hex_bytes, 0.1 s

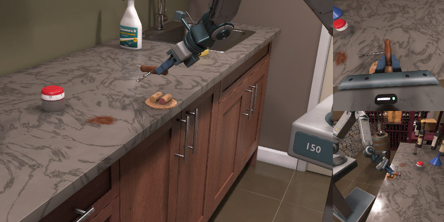R 1 359 1197, -65 69 33, 45 0 89, 18. Camera 452, 1 38 92, 100 -4 0

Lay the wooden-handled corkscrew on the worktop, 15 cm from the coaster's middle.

7AB9147DC800800800FF5
